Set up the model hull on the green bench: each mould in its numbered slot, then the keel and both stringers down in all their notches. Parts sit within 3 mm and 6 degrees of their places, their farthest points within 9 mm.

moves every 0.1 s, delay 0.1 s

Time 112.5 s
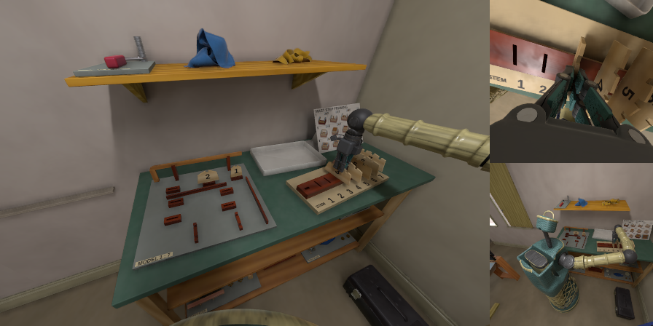C535 R615615407500600500590500544005e666551299 E501536

R500513500
R500501500500500500500
hold
hold
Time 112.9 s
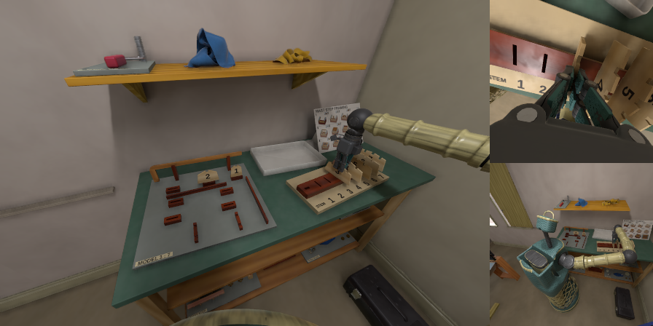C535 R614615407501600500590500544005e666551298 E501536

R499501500500500500500
hold
hold
R500500500
hold
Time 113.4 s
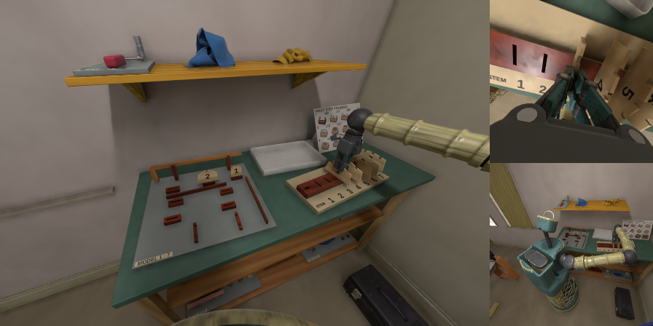C535 R614615407500600500590500544005e666551298 E501536

hold
R499500500
R499500500500500499510
hold
R499500500500500500524
